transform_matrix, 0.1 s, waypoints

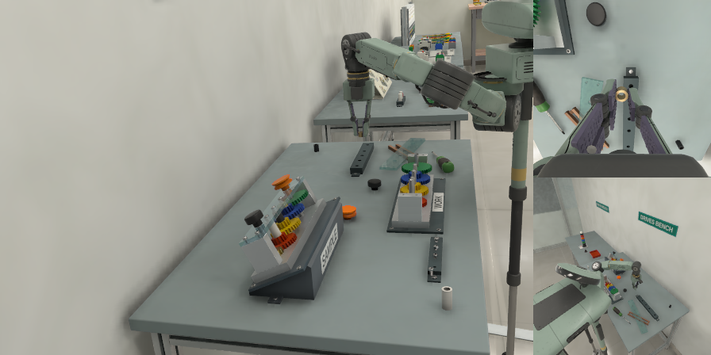R 603 -54 146, 1 0 -100, 96 -28 1, 16. Base. Camera 793 1551 568, 6 -95 -32, -99 -3 -11
matrix: 0.279 0.960 0.009 0.603 0.960 -0.279 0.001 -0.054 0.003 0.009 -1.000 0.146; gripper: 0.016
base: 0.000 0.000 0.000

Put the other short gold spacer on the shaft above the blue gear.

matrix: 0.279 0.960 0.001 0.557 0.960 -0.279 0.003 0.037 0.003 0.000 -1.000 0.147; gripper: 0.009
